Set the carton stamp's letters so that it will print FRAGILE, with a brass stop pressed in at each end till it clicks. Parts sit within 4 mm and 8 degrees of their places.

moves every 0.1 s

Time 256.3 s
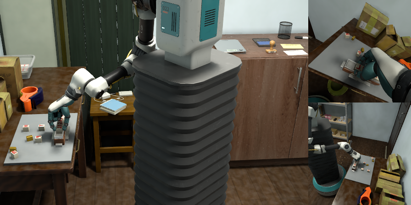C527 R408723624502599483400500490013t515527624i516566625m506544565r490542558l478541553e493666686

Ri499507500m500498504r500498503l500500502
Rt500496500i499504500m500500506r500497504l501498503
Rt500499500m500500506r500498504l501498503
R500495499m500501505r500500502l500499502
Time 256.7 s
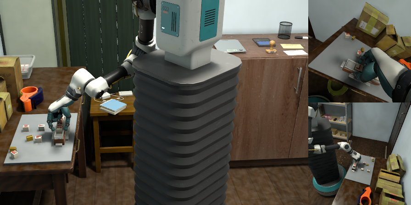C527 R408723624502599483400500490021t515522624i515572625m506544571r490539563l478540556e493666685

R500489499m500500502r500500502l500500502
R497484498502495500500m500500502r500500502
R491482497504485500500m500500501r500500502l501500502
R484483495507475501500
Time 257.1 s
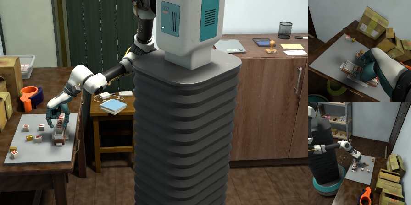C527 R407718623503599485401500483021t515522624i515572625m506543574r490539565l478540558e489664688

R479487495508467503500r500501501
R478491494509463504500l500499501
R478493495508462505500
R478492494508463506500
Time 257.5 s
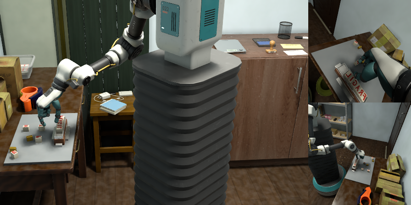C527 R399715622502600497419500441021t515522624i515572625m506543574r490540566l479539560e475658693

R479493495507463507500
R480493495506464507500
R481493496505464508500
R482494497504466508500
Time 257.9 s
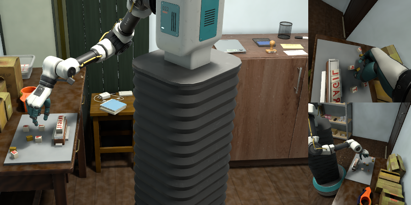C527 R390713621492600504456500410021t515522624i515572625m506543574r490540566l479539560e462653693

R482494497503466508500
R482494497502467508500
R482493497501467508500
R483494497500467508500
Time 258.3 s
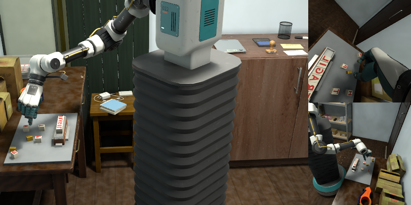C527 R382711619480598501498501400021t515522624i515572625m506543574r490540566l479539560e453649690

R482494498499466509500
R482494498498467508500
R483494499497469508500
R486495498497475506500
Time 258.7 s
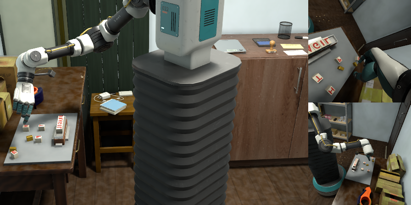C527 R375709618472595488540500408021t515522624i515572625m506543574r490540566l479539560e445648682

R491496499498482504500
R495497499499489503500
hold
hold
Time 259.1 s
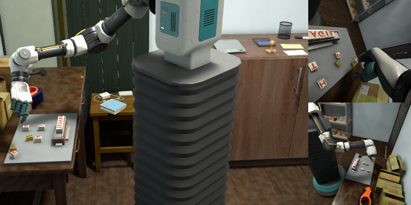C527 R372708618471594480556500417021t515522624i515572625m506543574r490540566l479539560e441648677

hold
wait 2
R502498500
hold
hold
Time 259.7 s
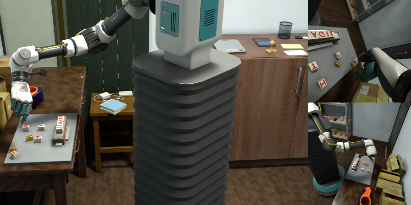C527 R372708618471594481555500417021t515522624i515572625m506543574r490540566l479539560e441648678

hold
R501498500 B500499505
B500496519
B499492538
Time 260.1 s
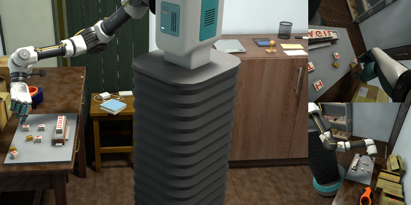C527 R372708613471594480558500419021t515522624i515572625m506543574r490540566l479539560e440647677

B499488553
B499487559
B499488554
B499491541
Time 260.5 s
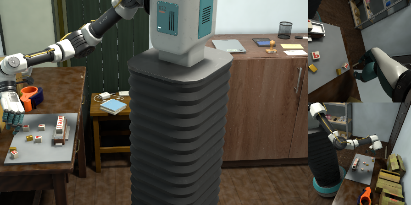C527 R370708593475594476570500428021t515522624i515572625m506543574r490540566l479539560e429647666

B499495522
hold
hold
hold
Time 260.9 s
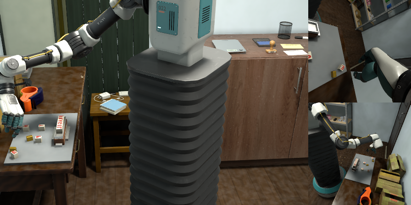C527 R371708590475594475572500430021t515522624i515572625m506543574r490540566l479539560e426648663

hold
hold
hold
hold
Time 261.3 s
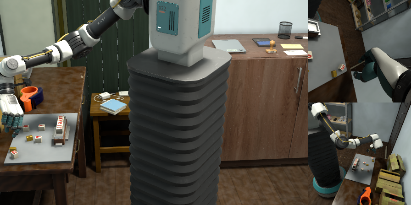C527 R371708590475594475572500430021t515522624i515572625m506543574r490540566l479539560e426648663

hold
R502505500
R502513501
R501526501
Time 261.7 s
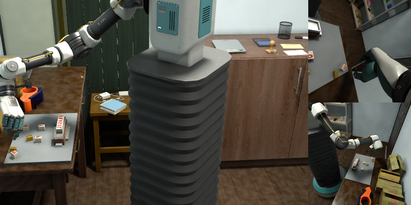C527 R371712591476594475572500430021t515522624i515572625m506543574r490540566l479539560e427648662

R501534501501499500500
R501532501
R502523501
R502510500500500500500
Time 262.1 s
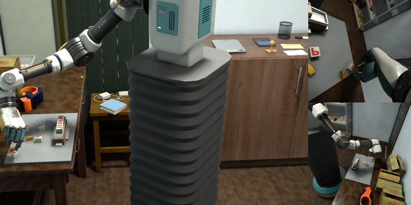C527 R371723591476594476572500431021t515522624i515572625m506543574r490540566l479539560e429652655

hold
R501498500
hold
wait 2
R501503500
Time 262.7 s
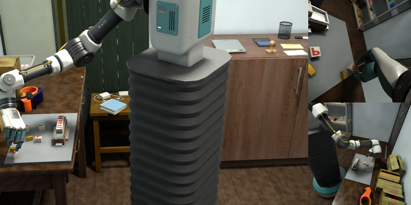C527 R371723591476594475572500431021t515522624i515572625m506543574r490540566l479539560e429652654

R501508500
R501513500500499500500
R501514500
R502512500
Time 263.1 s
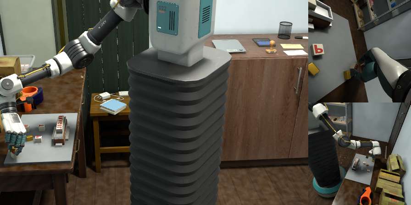C527 R371729591477594475573500431021t515522624i515572625m506543574r490540566l479539560e429653650

R502509500
R501504500
hold
hold
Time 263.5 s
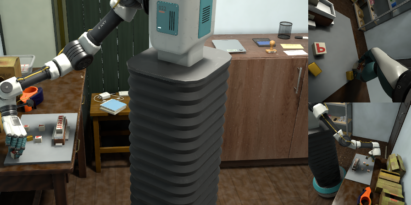C527 R371731591477594475573500431021t515522624i515572625m506543574r490540566l479539560e429653648

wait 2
Rt500505500i500495500
hold
Ri500495500
Rt500504500i500495500
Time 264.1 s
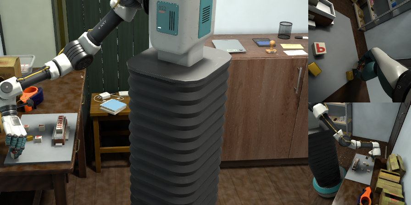C527 R371731591477594475573500431014t515527624i515567626m506543574r490540566l479539560e429653648

Rt500501500i500498500
Rt501513497i502486496m500500499r500500499l500501499
Rt503528489i505472488m500500497r500500497l501500497
Rt504536484i507465483
R501497500i507467484m500500497r500500497l501501497
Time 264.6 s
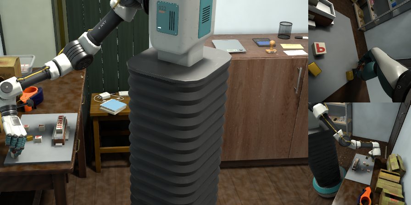C527 R371731591477594475573500431008t516530624i515563625m507544572r490540564l479539557e429653648

R501493500m500500497r500500497l501500497
R501487501500501500500t503530487i506470486m500500497
R503479502500504500500t502526490i505473489m500500497r500500497l500500498
R506474504500508500500t502521493i504478492m500500497r500500497l500500498
